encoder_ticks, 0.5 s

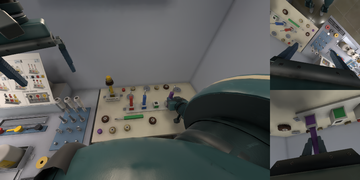R joints -45 27 18 123 -11 -34 53, 323 -457 94, 77 -37 -52, 43 90 0, 19. L joints 118 22 -91 94 -63 98 -107, 414 49 448, 0 0 -100, 0 100 0, 110. Torso joints 494. Base. Head -31 47. Camera 97 -41 621, 58 -35 -73, -52 -85 0
1531,2354,2253,3447,1921,1663,2647,19,3393,2300,1010,3113,1330,3158,830,110,494,0,0,2048,1691,2584

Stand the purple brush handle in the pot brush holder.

1546,2338,2241,3420,1901,1681,2642,38,3393,2300,1010,3113,1329,3158,830,110,494,0,0,2048,1691,2584
